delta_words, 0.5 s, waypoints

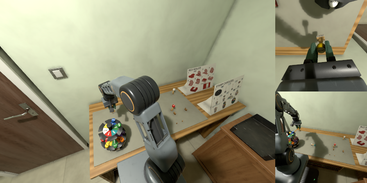R -189 550 445, 0 100 2, -86 1 -51, 24. Base. Camera 764, 0 66 75, 100 0 0

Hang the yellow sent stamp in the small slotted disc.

R left 39 up 20 near 112 tipnear 1 ccw 19 close 24 B500500500
